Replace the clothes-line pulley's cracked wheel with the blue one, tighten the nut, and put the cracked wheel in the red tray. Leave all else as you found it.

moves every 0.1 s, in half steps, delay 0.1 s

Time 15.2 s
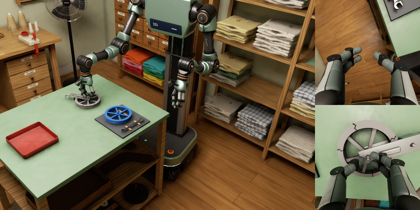C534 R401758655499600500421499561013t500484645i512515646m488514647e448700719 L536738604480593468462523590027t500523645i512478647m488478647e594712681

R500500500500618500500
R500500500498620501500
R498500501498620501500
R500498503500618500500
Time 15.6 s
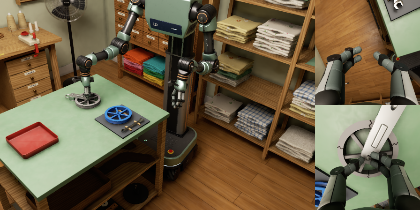C534 R401759654499600500494500600013t500484645i512515646m488514647e447700719 L536738604480593468462522590027t500523645i512478647m488478647e594712681

R500498503500584500500
R501498502500538500500
hold
hold
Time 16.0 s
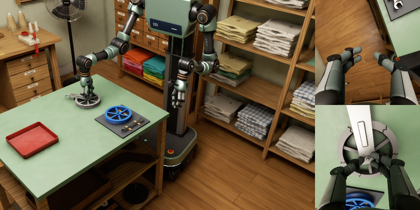C534 R401759654500600501542500591013t500484645i512515646m488514647e447700719 L536738604480593468462523590027t500523645i512478647m488478647e594712681

R500498500t500501500i500499500m500498500
R498498501500498500500t500504500i500496500m500495500
R498498501498496501500m500495500
R499498498498494501500t500504500i500496500m500494499
R500498500500486500500t500504500i500496500m500497499
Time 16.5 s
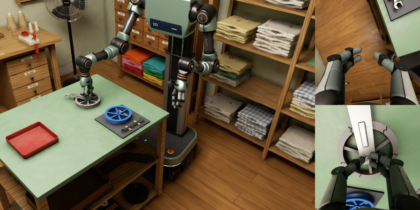C534 R400759654500600500540500592008t500487645i512512646m488511647e447700719 L536738604480593468462522590027t500523645i512478647m488478647e594712681

R500498500500474500500t500499500i500496500m500499499
R503498500500440500500t500499500i500496500
R504500502500404500500i500495500
R504500502500386500500t500501500i500499500
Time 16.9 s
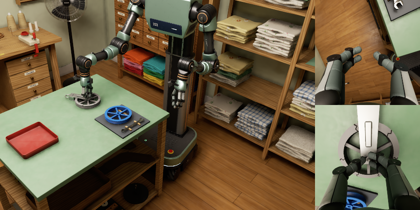C534 R400759654500600500519500598005t500488645i512509647m488510647e447700719 L536738604480593468462523590027t500523645i512478647m488478647e594712681

R504500502500382500500t500504499i500498499m500497500
R504500502500382500500t500506498i500497498m500496499
R505500504502382499500i500496498
R504500505502382499500t500505498i500495498m500496499
